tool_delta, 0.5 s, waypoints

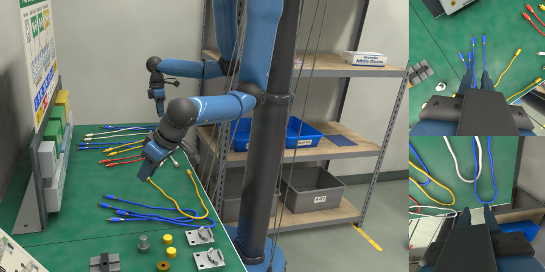R -164 522 1463, 13 99 4, -28 0 96, 32. L -127 467 809, -41 89 20, 43 0 90, 24. Base. Camera 613, 3 39 92, 100 -7 0

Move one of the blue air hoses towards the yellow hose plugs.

R518500562500500500487 L500500500 B500500500
